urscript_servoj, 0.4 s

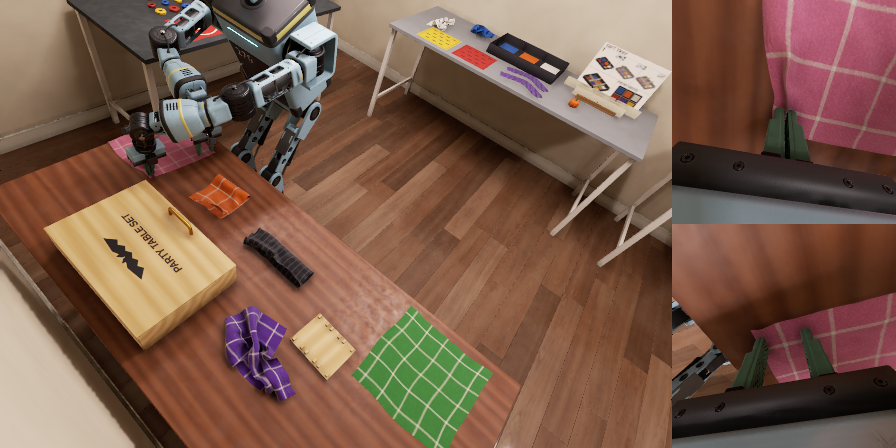R joints 107 -10 -102 72 84 -86 1, 441 98 18, -1 -15 -99, 99 -12 1, 40. L joints 108 4 -101 38 100 -72 -64, 655 73 14, 0 -14 -99, -99 11 -1, 2. Torso joints 402. Base. Camera 1071 1064 1005, -57 -30 -76, -63 75 19
servoj([1.8741, -0.1747, -1.7802, 1.2583, 1.4602, -1.4969, 0.0147]) # right
rq_move(162) # right
servoj([1.8801, 0.0705, -1.7571, 0.6629, 1.7499, -1.2487, -1.1168]) # left
rq_move(250) # left
set_torso([0.402])
set_base([0.000, 0.000, 0.0000])

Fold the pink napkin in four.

servoj([1.8664, -0.1794, -1.7830, 1.2473, 1.4557, -1.4930, 0.0178]) # right
servoj([1.8740, 0.0675, -1.7583, 0.6560, 1.7499, -1.2471, -1.1216]) # left
rq_move(255) # left
set_base([0.000, 0.000, 0.0001])
